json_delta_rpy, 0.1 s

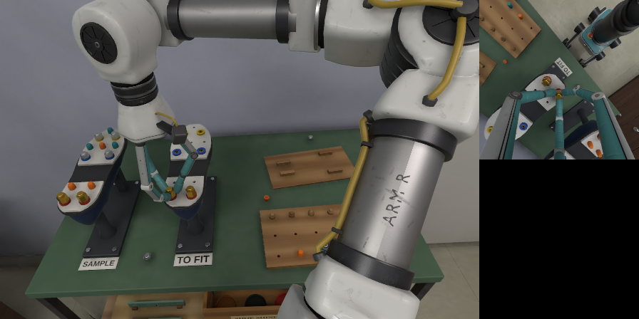R 462 -25 181, 0 1 -100, -31 95 1, 10, tips 0 -12 198, 9 6 199, -9 6 199. Base. Camera 87 -177 590, 74 3 -67, -2 -100 -6

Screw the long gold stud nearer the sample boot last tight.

{"arm": {"position": {"x": 0.6, "y": 0.7, "z": -0.2}, "rotation": {"roll": 0.1, "pitch": 0.1, "yaw": 1.0}, "grip": 0.00, "thumb": {"thumb_x": 0.0, "thumb_y": -9.0, "thumb_z": 4.0}, "index": {"index_x": 14.0, "index_y": 7.8, "index_z": 7.9}, "middle": {"middle_x": -12.0, "middle_y": 8.0, "middle_z": 7.0}}}
